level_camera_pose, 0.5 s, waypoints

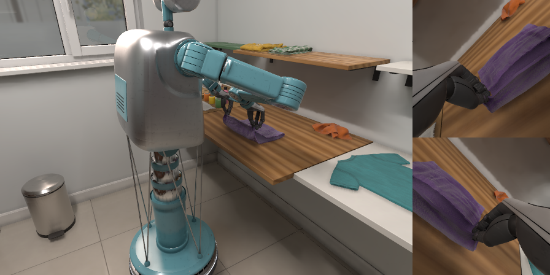R 220 457 1125, 4 100 2, 87 -4 50, 0, tips 16 41 124, 22 50 125, 4 46 124. L 104 457 1326, 4 100 2, -87 4 -50, 0, tips 13 -44 123, 21 -49 125, 4 -47 125. Base. Camera 1328, -1 41 91, 100 2 0
R555614531504600502587496550000t500500500i500500500m500500500 L526614582504600502413504450000t500500500i500500500m500500500 B500500500

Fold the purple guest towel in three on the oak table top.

R547623527503600502587496550000t505538478i495474485m502489493 L518623577504600502413504450000t507466480i497524486m502513492
